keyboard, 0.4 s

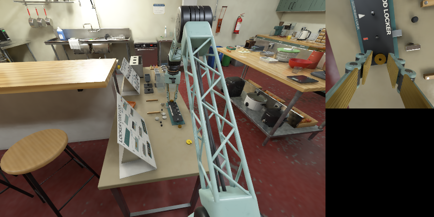R 81 620 997, 0 100 0, -99 0 15, 37. Base. Head -31 36. Camera 680, 0 59 81, 100 0 0

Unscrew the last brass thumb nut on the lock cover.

> e32
